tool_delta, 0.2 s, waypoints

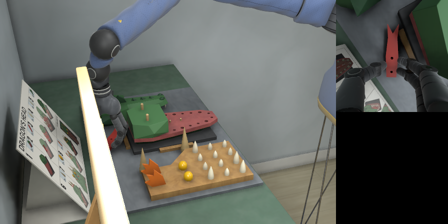R -227 764 1177, 3 100 0, 97 -3 -25, 26, tips 0 -25 176, 15 23 177, -15 23 177. Base. Camera 809, -2 49 87, 100 3 0

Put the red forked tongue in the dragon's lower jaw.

R500500471500500500485t500510497i500494498m500493498 B500500500
